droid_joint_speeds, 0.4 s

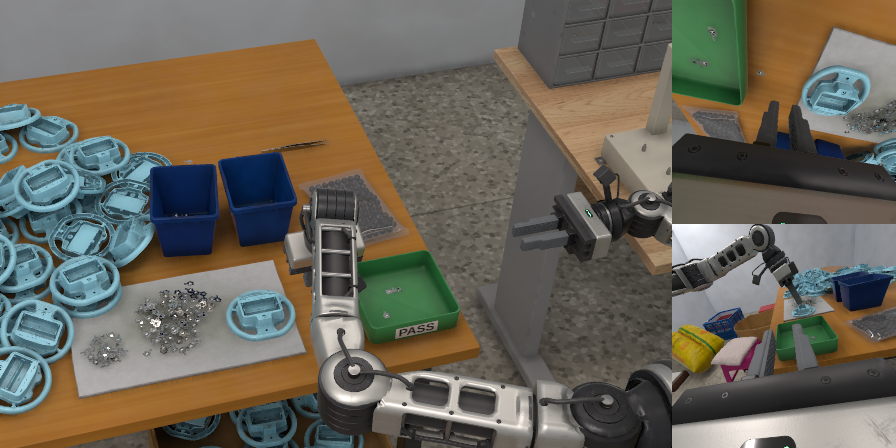R joints 62 23 -68 83 -35 37 -79, 489 103 133, 0 100 0, 100 0 0, 23. L joints 91 67 -81 83 84 -80 16, 534 429 88, 35 0 -94, 0 100 0, 15. Torso joints 220. Camera -650 806 1304, 71 -24 -66, -30 -95 3

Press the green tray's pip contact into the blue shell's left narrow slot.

[0.00, 0.00, 0.00, 0.00, 0.00, 0.00, 0.00, 0.79, 0.09, -0.54, -0.11, -0.09, 0.23, -0.62, 0.45, 0.80, -0.001]
